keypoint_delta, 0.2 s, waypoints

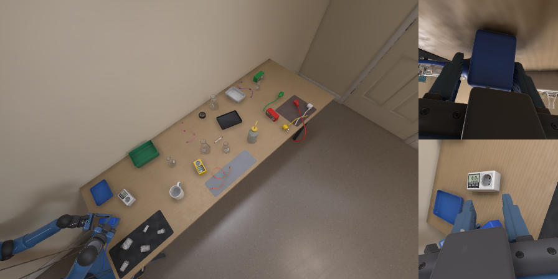R -636 1040 83, -4 69 73, 83 43 -36, 39. L -797 1220 84, 71 71 3, -5 0 100, 67. Base. Camera 1257, -8 87 48, 100 9 0

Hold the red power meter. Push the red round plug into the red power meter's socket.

R501500500498499500497500501 L471442498500500501500500501 B500500500
